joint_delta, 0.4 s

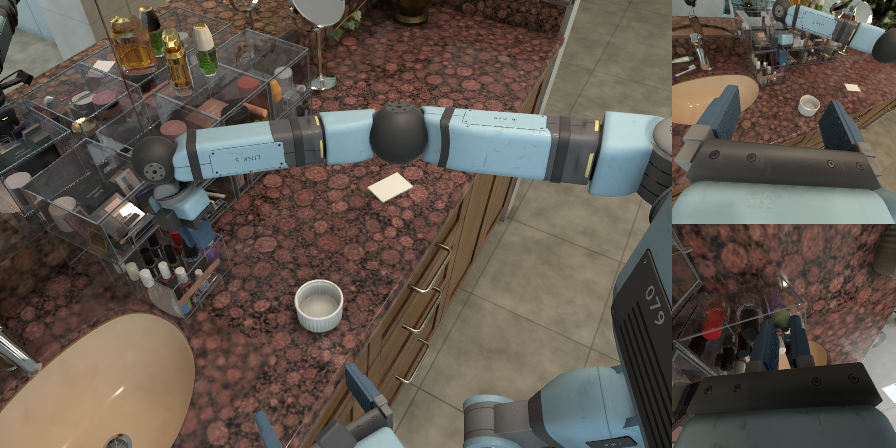R joints 83 17 -76 34 -94 102 -50, 804 -276 111, -23 10 -97, -89 38 26, 17. L joints 33 16 -17 128 -127 67 -5, 542 102 306, 58 -80 -14, -81 -58 -3, 94. Torso joints 271. Camera 487 326 842, 7 -66 -74, -100 -9 -2

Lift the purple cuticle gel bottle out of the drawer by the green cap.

R536503505506509538510490
